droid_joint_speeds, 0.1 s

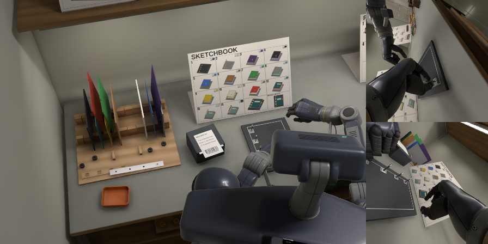R joints 4 52 -19 43 78 -64 -96, 668 8 97, 38 41 -83, 3 89 46, 9, tips 15 30 124, 15 64 126, 6 44 74, -10 40 66, -21 39 60. L joints 30 5 -52 109 -1 -62 -39, 487 85 40, 45 30 -84, -62 79 -5, 0, tips 15 -36 124, 16 -56 125, 7 -44 66, -10 -42 59, -22 -41 53. Torso joints 568. Base. Camera -486 124 1422, 61 18 -77, 23 -97 -4

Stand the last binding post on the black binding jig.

[0.00, 0.00, 0.00, 0.00, 0.00, 0.00, 0.00, 0.91, 0.000, 0.000, 0.000, 0.000, 0.000, 0.000, 0.000, 0.000, 0.000, 0.000, 0.000, 0.000, 0.000, 0.000, 0.000, 0.00, 0.00, 0.00, 0.00, 0.00, 0.00, 0.00, 0.94, 0.000, 0.000, 0.000, 0.001, -0.018, 0.000, 0.000, -0.001, 0.023, 0.000, 0.011, 0.032, 0.007, 0.010, 0.022, 0.000, 0.000, 0.000, 0.00]
